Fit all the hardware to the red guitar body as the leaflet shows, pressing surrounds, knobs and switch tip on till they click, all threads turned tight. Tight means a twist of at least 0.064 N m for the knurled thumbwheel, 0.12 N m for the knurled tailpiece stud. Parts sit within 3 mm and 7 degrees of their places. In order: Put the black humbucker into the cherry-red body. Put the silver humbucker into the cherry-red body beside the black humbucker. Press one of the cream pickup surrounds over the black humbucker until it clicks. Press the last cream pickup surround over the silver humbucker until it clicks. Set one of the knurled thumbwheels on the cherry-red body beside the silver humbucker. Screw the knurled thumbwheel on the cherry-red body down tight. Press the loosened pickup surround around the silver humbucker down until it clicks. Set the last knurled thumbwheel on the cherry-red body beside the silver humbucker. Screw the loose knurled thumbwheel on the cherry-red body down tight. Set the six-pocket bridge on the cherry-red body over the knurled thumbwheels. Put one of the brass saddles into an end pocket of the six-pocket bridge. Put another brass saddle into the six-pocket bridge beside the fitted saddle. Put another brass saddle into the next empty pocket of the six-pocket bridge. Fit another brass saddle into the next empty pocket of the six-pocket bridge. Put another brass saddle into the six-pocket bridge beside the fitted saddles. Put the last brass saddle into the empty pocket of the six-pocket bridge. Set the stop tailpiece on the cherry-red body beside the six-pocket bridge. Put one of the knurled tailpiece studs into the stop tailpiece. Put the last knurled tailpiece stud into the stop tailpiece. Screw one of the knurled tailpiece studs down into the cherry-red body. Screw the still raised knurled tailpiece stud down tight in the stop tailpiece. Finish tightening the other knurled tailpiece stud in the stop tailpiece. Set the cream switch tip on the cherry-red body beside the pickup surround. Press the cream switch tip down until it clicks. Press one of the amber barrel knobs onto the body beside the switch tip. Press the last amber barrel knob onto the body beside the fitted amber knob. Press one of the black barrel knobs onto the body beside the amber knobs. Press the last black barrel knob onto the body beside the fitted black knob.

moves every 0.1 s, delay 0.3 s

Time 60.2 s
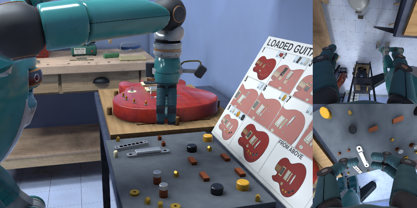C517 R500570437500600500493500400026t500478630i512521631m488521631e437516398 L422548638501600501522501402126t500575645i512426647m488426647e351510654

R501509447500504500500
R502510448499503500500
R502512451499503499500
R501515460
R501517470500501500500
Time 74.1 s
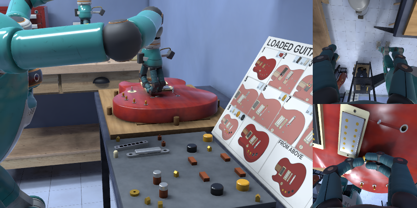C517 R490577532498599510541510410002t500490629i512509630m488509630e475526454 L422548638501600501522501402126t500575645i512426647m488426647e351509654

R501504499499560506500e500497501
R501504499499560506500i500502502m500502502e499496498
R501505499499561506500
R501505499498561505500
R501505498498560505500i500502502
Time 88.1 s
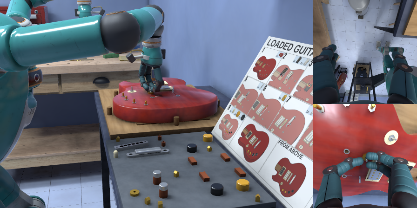C517 R491575531498599510443491582004t500488630i512510631m488510631e474522453 L422549638501600501522501402126t500575645i512426647m488426647e351510654

R500500502501441495500
R499500501501441495500
R499500501501441495500
R499500502501441495500e500501501
R499500502501441494500
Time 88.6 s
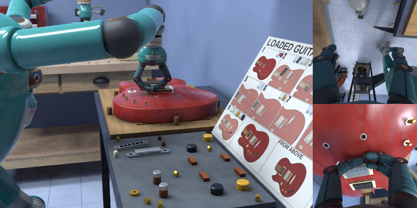C517 R491575532498599510401499485003t500489630i512510631m488509631e475525454 L422548638501600501522501402126t500575645i512426647m488426647e351510654

R499500501501441494500
R499501500501441495500
R499500500501441495500
R498500500501441495500
R498500500501441495500
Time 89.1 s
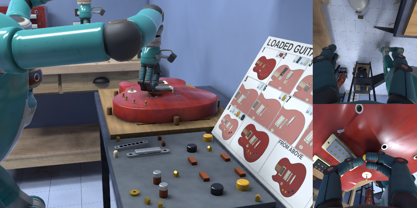C517 R491575532498600510469509405003t500489630i512510631m488509631e475527455 L422548638501600501522501402126t500575645i512426647m488426647e351509654

R499500499501441495500
R499500499501441495500
R499501499501441495500
R499501499501441495500
R500500498501441495500e500501499
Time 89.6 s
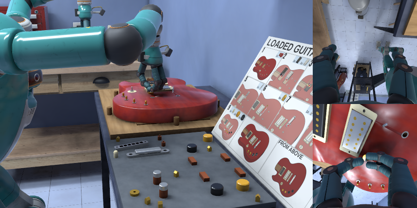C517 R490575532498599510571508430003t500489630i512510631m488509631e475529455 L422548638501600501522501402126t500575645i512426647m488426647e351509654

R500500498501441495500
R500500498501441495500
R501500499501441495500
R501500499501441495500
R501500499501445495500
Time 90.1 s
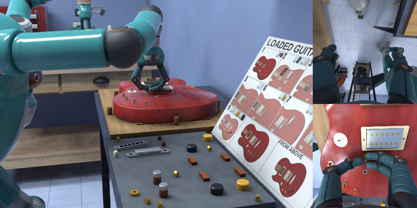C517 R490575531498599510594498533003t500489630i512510631m488509631e476531454 L422548638501600501522501402126t500575645i512426647m488426647e351509654

R501500500501466497500
hold
R500500500500498500500
hold
hold
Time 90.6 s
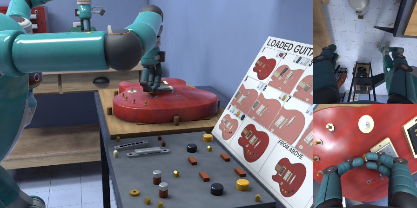C517 R490575531498599510537491592003t500489630i512510631m488509631e476532454 L422548638501600501522501402126t500575645i512426647m488426647e351509654

R500506500
R500510500500504500500
R499508500500525502500e500500499
R499505501499547505500e500497500
R499505501499557506500
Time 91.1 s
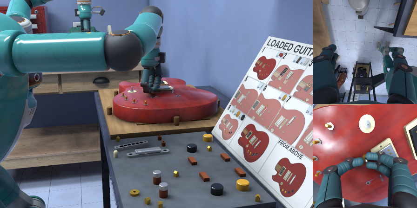C517 R490577531498599510537491592003t500489629i512510631m488509631e476533454 L422548638501600501522501402126t500575645i512426647m488426647e351509654

R499504501499559506500m500500501
R499504501499560506500
R499504501498560506500
R499504501499560506500t500499502
R500504502499559506500m500501502
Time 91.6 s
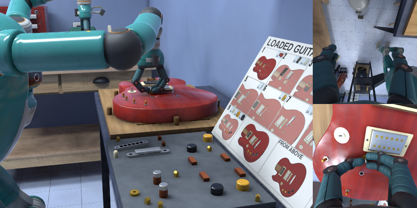C517 R490577531499599511596498529003t500490629i512510631m488509630e475532454 L422549638501600501522501402126t500575645i512426647m488426647e351509654

R500504502499559506500
R500504501499560506500e500496501
R500504501499560505500
R501504501499560505500
R501504501499560506500t500498501
